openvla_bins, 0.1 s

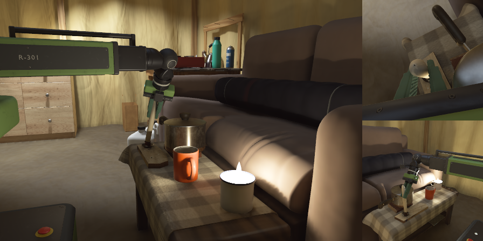R -115 -25 1128, -26 73 63, 96 17 20, 21. Camera 359, 0 -98 -20

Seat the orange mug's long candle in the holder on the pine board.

128 128 128 128 128 128 0
